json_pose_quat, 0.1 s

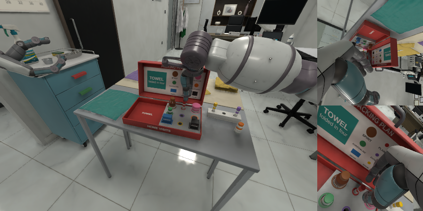R 770 -196 126, -4 -5 -100, 94 -34 -2, 26, tips 21 35 153, 30 79 154, 6 82 155. L 780 319 336, 62 -73 28, 31 55 77, 52, tips 21 -22 153, 30 -94 155, 6 -94 154. Base. Head -6 36. Camera 267 -8 440, 80 -9 -59, -11 -99 0
{"right": {"position": [0.770, -0.196, 0.126], "rotation": [0.009, 0.817, 0.576, -0.031], "gripper": 0.026, "thumb": [0.021, 0.035, 0.153], "index": [0.030, 0.079, 0.154], "middle": [0.006, 0.082, 0.155]}, "left": {"position": [0.780, 0.319, 0.336], "rotation": [0.798, 0.471, 0.375, 0.027], "gripper": 0.052, "thumb": [0.021, -0.022, 0.153], "index": [0.030, -0.094, 0.155], "middle": [0.006, -0.094, 0.154]}, "base": [0.000, 0.000, 0.000], "head": [-0.106, 0.630]}

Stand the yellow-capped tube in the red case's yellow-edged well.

{"right": {"position": [0.738, -0.237, 0.150], "rotation": [0.006, 0.785, 0.619, -0.024], "gripper": 0.025, "index": [0.030, 0.081, 0.154], "middle": [0.006, 0.081, 0.155]}, "left": {"position": [0.779, 0.318, 0.337], "rotation": [0.798, 0.472, 0.374, 0.027], "thumb": [0.022, -0.022, 0.153]}}
